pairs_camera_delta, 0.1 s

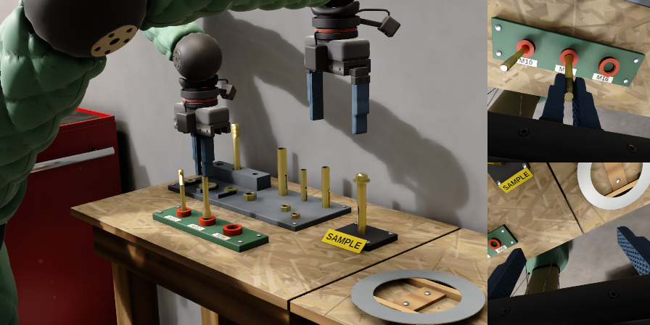R 141 -66 1223, 4 97 26, 44 21 -87, 110. L -73 12 1512, 4 97 25, 65 17 -74, 11. Camera 506, -5 -97 -26

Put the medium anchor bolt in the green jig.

R: position x=+0 y=+0 z=+0 rotation rx=+0.0 ry=+0.0 rz=+0.0 | L: position x=+1 y=+6 z=+2 grip=-10
